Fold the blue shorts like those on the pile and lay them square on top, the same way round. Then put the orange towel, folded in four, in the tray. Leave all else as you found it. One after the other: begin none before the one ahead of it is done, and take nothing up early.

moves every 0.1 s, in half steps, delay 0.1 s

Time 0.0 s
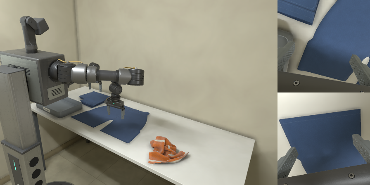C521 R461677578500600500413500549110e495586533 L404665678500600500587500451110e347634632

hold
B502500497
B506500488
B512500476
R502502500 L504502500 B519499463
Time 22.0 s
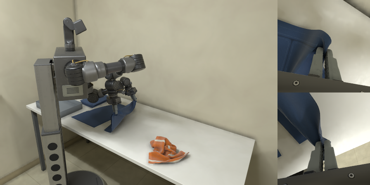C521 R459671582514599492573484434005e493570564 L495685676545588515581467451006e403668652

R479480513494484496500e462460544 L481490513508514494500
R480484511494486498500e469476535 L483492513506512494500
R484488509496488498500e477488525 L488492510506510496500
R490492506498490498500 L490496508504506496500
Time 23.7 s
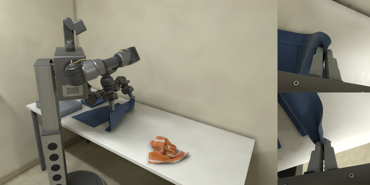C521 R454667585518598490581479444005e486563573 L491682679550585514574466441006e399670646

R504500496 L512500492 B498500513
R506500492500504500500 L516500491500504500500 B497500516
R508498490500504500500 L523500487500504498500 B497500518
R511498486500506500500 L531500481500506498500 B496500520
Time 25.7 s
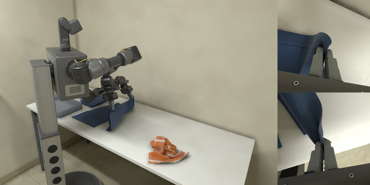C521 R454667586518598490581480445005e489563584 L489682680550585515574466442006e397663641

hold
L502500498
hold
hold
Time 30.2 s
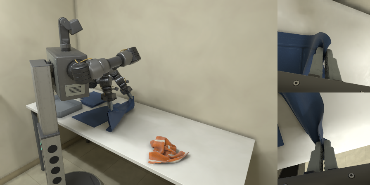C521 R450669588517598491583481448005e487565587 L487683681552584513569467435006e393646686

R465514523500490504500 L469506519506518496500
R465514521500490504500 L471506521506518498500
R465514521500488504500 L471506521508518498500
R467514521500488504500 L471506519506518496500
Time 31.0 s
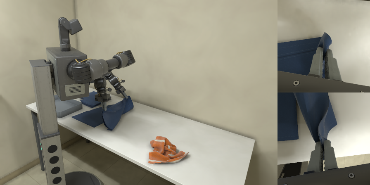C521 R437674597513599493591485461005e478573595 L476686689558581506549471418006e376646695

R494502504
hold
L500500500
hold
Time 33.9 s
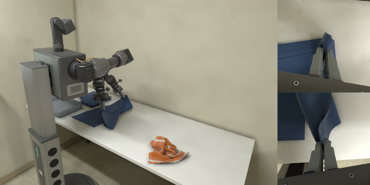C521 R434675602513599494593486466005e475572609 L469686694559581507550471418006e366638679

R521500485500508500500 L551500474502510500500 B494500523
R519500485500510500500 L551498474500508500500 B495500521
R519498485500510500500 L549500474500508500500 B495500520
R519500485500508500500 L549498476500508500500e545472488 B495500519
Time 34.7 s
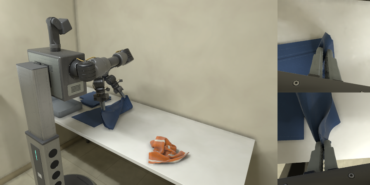C521 R434675601512599494593486466005e475573613 L471686693558581507550471418006e369630671

R512500488498506500500 L531500483502506500500 B497500510
R510500488 L527498483500504500500 B498500509
R508500490500504500500 L523498485500504500500 B498500507
R506500492500504500500 L516500489 B499500505
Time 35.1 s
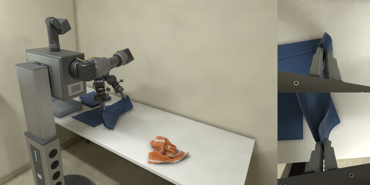C521 R435675600512599493593486465005e475573614 L472686692558581506548472417006e372627668

R504500492500504500500 L514500491500504500500
R502498494 L512498490
R502500496500502500500 L510498492
R502500496 L506500496
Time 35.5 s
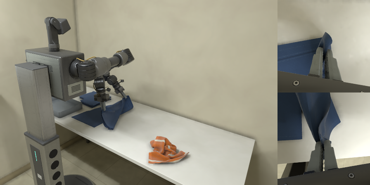C521 R435675599512599493592486463005e476573614 L474686691558581505547472416006e374624666

hold
hold
hold
hold
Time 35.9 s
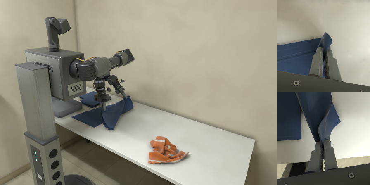C521 R436675599512599493592486463005e476573614 L475686690558581505547472416006e375624666

hold
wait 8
R492500504500498500500 L498500502502502498500
R484502509500496502500 L494502504502504498500
R473504515500494502500 L488504506504506498500
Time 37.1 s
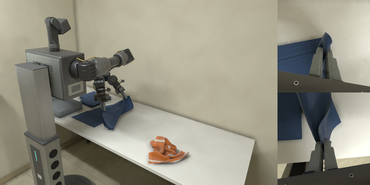C521 R435675599512599494592486464005e476573614 L475686690559581505546472416006e375624666

R467504519500492502500 L486506507504508496500
R459506522500492502500 L484508509506510494500
R455508526500490502500 L484508509506510494500
R455510526500490504500 L484510509506510496500
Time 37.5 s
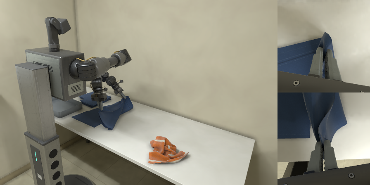C521 R428676604511599494594488468005e471574617 L472688692561579504540474412006e371627667

R457510528500490504500 L486510509506512494500
R457510528500490504500 L486510509506512494500
R457512526500488502500 L486510509506512494500
R455512526500488502500 L486508507506510494500
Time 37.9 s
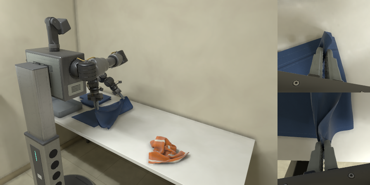C521 R419679610509599495596490476005e464577621 L469690694564577503533476409006e366629669

R455512526500488504500e463508515 L486510509506510494500
R457512526500490504500 L488510508506510496500
R459514526502490504500 L488510508504508496500
R457516526502488504500 L488512508504506496500
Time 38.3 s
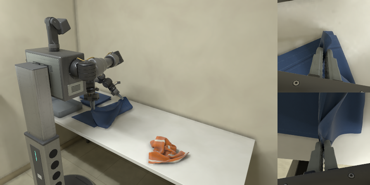C521 R410681615508600495598492483005e456579624 L466692696567574501525479405006e363631671

R457516528502486506500 L488512508502506496500
R457518528502486506500 L490510506502506496500
R459518528502486506500e478532503 L490510508502506498500
R459520526502486504500e484544501 L492512506502506498500
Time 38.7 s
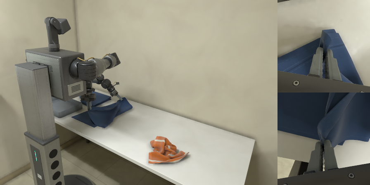C521 R402685621505600497600495493005e450583626 L464694697569573499520480404006e361632672

R461522526504488504500e482540501 L492510508502506496500
R463522523502488506500e476526503 L492512506502504496500
R465518523502490504500 L492508506502504498500
R473514517502492504500 L494508504502504498500
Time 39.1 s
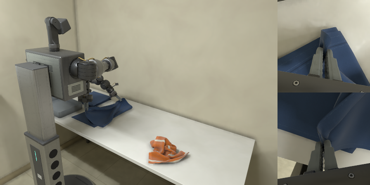C521 R393690627501600499600499503005e444591627 L462697698570571497516481403006e360632672

R480510511502494504500 L498504502
L500504500
hold
R500500500 L500500500
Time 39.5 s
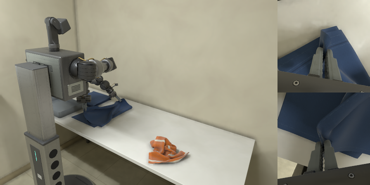C521 R390691629500600500600500505005e443592627 L461698699571571497515481403006e360632672

hold
hold
hold
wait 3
R496502502500498500500 L498500502
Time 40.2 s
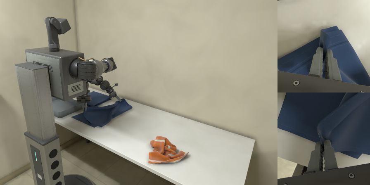C521 R390691629500600500600500505005e443592627 L461698699571571497515481403006e360632672

R490508506e498520498 L496504502
R484514509500496502500e500538494 L492508502502502500500
R479518513500494504500 L490510502
R477520517500494504500 L488510504
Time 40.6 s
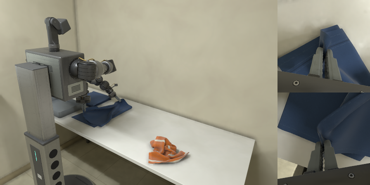C521 R388694631499600500600501508005e442597626 L460699699570571497514482403006e359633672

R473522517500494504500 L486512503502502498500
R471524517502494506500e486532495 L486512503
R471526517502494506500e490542492 L486512503502502500500
R473524517500494504500e488536492 L486512505502502500500
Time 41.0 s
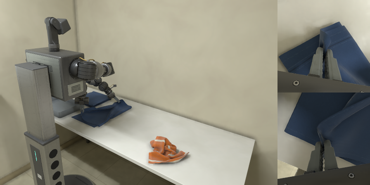C521 R382699635495600500599505512005e439603626 L457702700571571497513483402006e356634673

R473522517500494504500 L488514506502502500500
R473522517502494504500e484528493 L488512504502502500500
R475520515502494504500e486534491 L488508504502502500500
R482516511e492528492 L490508504502502500500
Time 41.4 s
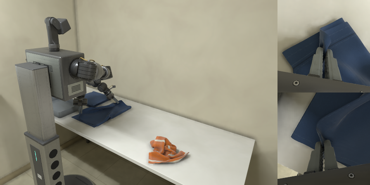C521 R378703638493600500598507516005e436608625 L455704701571571497512484402006e355635673

R488510508500498504500e492514496 L494506502
R494506504
hold
hold
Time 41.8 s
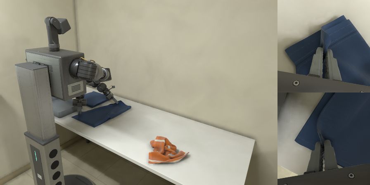C521 R375705639491600500598509517005e434611624 L453705701571571497511484402006e355635673

hold
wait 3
R500498500500500500505
L500500502500500500503
R498500498500500500521 L500500504500500500521
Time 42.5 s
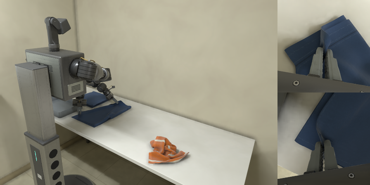C521 R375705639491600500598509517010e435611624 L453705701571571497511484402006e355635673

L500500506
R498500498500500500526 L498498508500500500535
R496500500 L498498510
R496498500500500500526 L497498514500500500526
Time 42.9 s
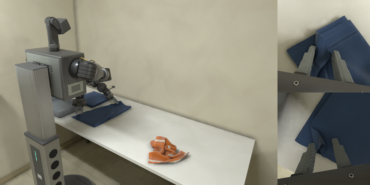C521 R375705639491600500598509517041e434611624 L453705702571571497511484402041e355634673

R498490500 L497490518
R500478500502500500513 L495480520500500500514
R502470500 L495470518
R502466500 L498464510
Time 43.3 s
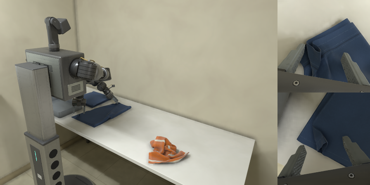C521 R375702639491600501598509517077e435609624 L453702707571571497511484402077e356631675

R504464500 L500464504
R508466498 L500466500
R514468499 L500468498
R518468497 L500468496
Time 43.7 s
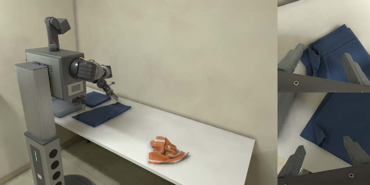C521 R375696639491600501598509517077e437606625 L452696707571571497511484402077e353630677

R518470497 L500470496
R518472499 L500472494
R516478499 L500478496
R512484498 L500484496
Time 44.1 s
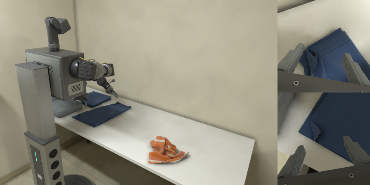C521 R380689639491600501598509517077e442601626 L452689706571571497511484402077e350630679

R506492498 L502490498
hold
hold
R500500500
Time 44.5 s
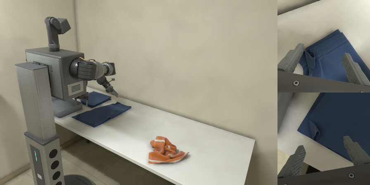C521 R381688639491600501598509517077e443600626 L453687706571571497511484402077e350630679

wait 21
R506502500498500502496
R512508502498500506486
R518514505498500512500
R520518505497500514484
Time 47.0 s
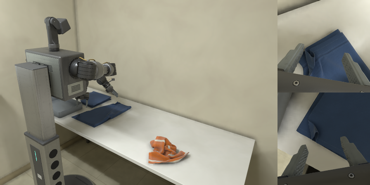C521 R382689639488599500598511517063e445601625 L453687706571571497511484402077e350630679

R522520505495500518500
R520522503495498520488
R518524503495498520500
R514524503495500520488
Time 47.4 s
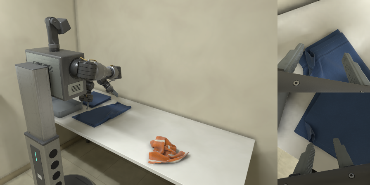C521 R386693640476597497595524518038e455606621 L453687706571571497511484402077e350630679

R510526502495500520500
R508526502495500520487
R504524502495500520500
R500524502495500518496
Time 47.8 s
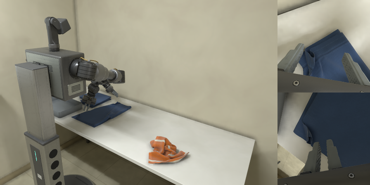C521 R389699640461592493590539516013e463613614 L453688706571571497511484402077e350630679

R496526500498500512500
R494530498500500506500
R490532498500500504500
R486532497500500502491
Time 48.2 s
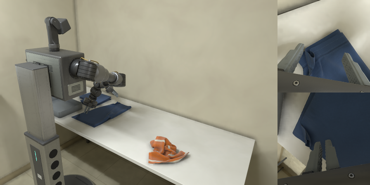C521 R388704640456589492588545516009e464617612 L453688706571571497511484402077e350630679

R482526499
R480520497
R476514497
R472510495
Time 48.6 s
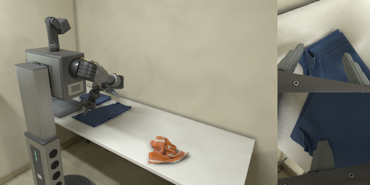C521 R383710640455589492588546516000e459622612 L453688706571571497511484402077e350630679

R468506495
R466504495
R468502495
R468500495
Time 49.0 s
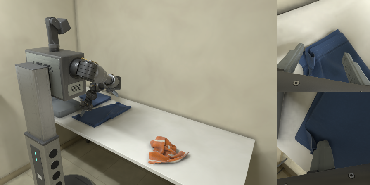C521 R377711639455589492588546516000e454624613 L453687706571571497511484402077e350630679

R468500495
R468500495
R468500495
R468500495
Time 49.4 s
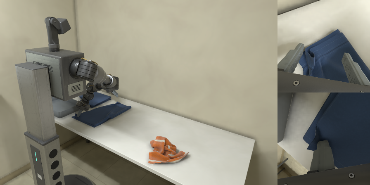C521 R370711638455589492588545516000e450625614 L453687706571571497511484402077e350630679

R466500495
R466500495
R466500495
R464500495
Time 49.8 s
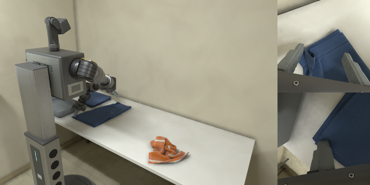C521 R363711637455589492588545516000e444626615 L453687706571571497511484402077e350630679

R466500495
R468500495
R472500495
R476496495
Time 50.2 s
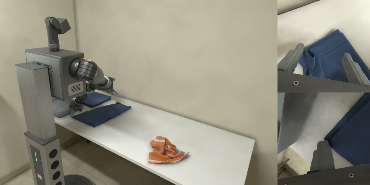C521 R357711636455589492588546516000e439627616 L453687706571571497511484402077e350630679

R484484495
R488472496
R492468498
R498470500
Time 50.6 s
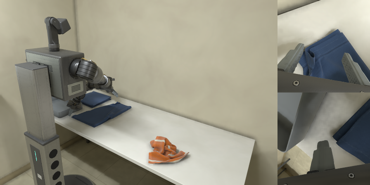C521 R354707636455589492588545516000e438626617 L453687706571571497511484402077e350630679

R504472500
R508474500
R510474500
R514474501
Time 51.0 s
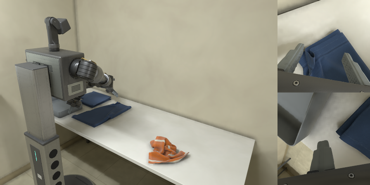C521 R355702636455589492588545516000e439623618 L453687706571571497511484402077e350630679

R518474501
R520476501
R524476501
R530478503
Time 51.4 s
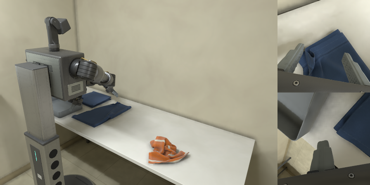C521 R359696636455589492588545516000e445619618 L453687706571571497511484402077e350630679

R532480501
R530482503
R526486503
R520490503
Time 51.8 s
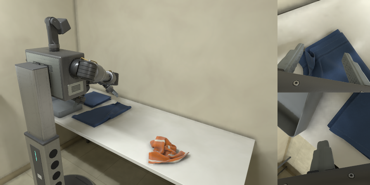C521 R365692636455589492588546516000e450617618 L453688706571571497511484402077e350630679

hold
R504498500
hold
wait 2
R508498500498506498500 L498500498502502502500
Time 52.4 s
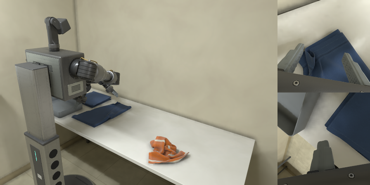C521 R367691637455589492588546516000e452616618 L453687706571571497511484402077e350630679

R520496501498512494510 L496500498502504502500
R534494501498518492507 L494498498502506504500
R544492502496522490509 L490498496504506506497
R552490504494526490500 L490496494504508508500
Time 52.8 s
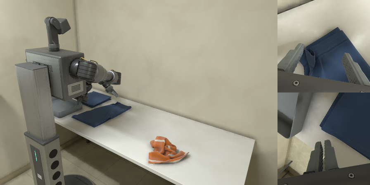C521 R372690637458591495590542507010e455615617 L452687706569572496509486401077e350629680

R556488504494530488503 L488496494504510508500
R558488504495532486500 L490496496504510508500
R560490506495532486503e530476497 L488498494504510508500
R558490506494530488500 L488496494504510508500
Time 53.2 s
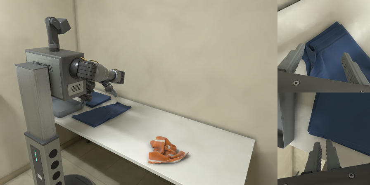C521 R385688638467594500593533483014e463611616 L449687705564577493502489401074e350626681

R558490508497532486503 L488496494504510508497
R556490508497532486500 L488498494504510508500
R556492510495532486504e518470501 L488500494504510508500
R556492510494530488500e516466503 L486498495504510508500
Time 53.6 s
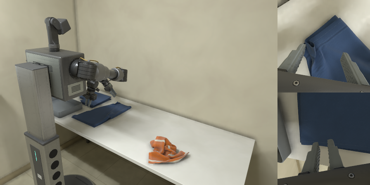C521 R395686639475597503590524464021e467608615 L447687704560580491496492400071e351625682

R554494512494530488503e512462504 L488496496504510508500
R554494512495532486500e506458508 L486498493504510508500
R553494514495532486503e506454508 L488498494504510508497
R551494514494530488500e504466506 L486500495504510508500
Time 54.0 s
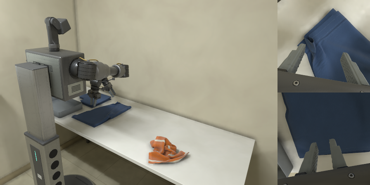C521 R406685642485599504581514443027e470600615 L444686702554583490490494401071e352622683

R551494514494530488504e502476504 L488498496504510508496
R551496514495532486500e498474506 L488500494504510508500
R547498516495532486503e492468510 L488500494504510508500
R545498518494532490500e494474508 L486500493504510508500
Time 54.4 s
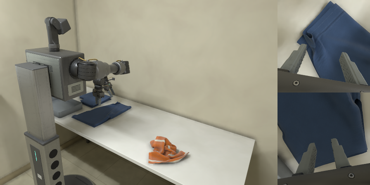C521 R417684644494600502567505426034e470594616 L442686702549586488483496402067e353620684

R543500520496532492503 L486500495504510508500
R543500520498532498500 L488500496504510508500
R541500522500532502503 L488500496504510508497
R543500522500534504500 L488500494506510510500
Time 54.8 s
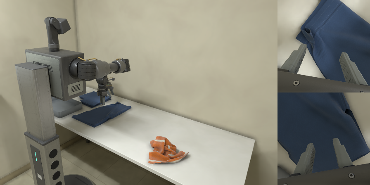C521 R426684648498600500549501413040e471590616 L439686701543589487476498403067e355617684

R541500524500534506503 L488500494506510510500
R539500526500534506500 L488498496504510508500
R537500526500534506500 L486500495504510508500
R539500526500534504500 L486500495504510508500
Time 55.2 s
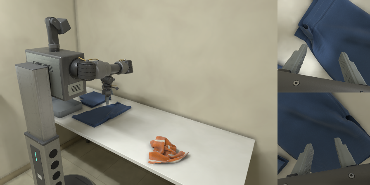C521 R434684653495600500526502403043e476592613 L437686700536592488469499405064e356615684

R539500528502534504505 L486500493504510508500
R539500530502534506500 L488498496504510508500
R539502530500534506503 L488500494504510508500
R539502532500534506500 L488500496504510508500
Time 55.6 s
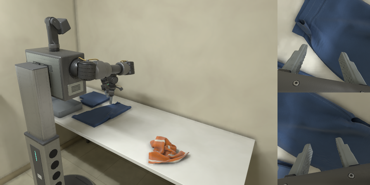C521 R443684659491600502502503400051e480593610 L434686699530595488463500407064e358613684

R539502534500534504503 L486502495504510508500e508484504
R537502534500534504500 L486500495504510508500e508482504
R535504533500532504503 L484500495504510508497e508482504
R535504535502532506500 L486500493504510508500e508484502
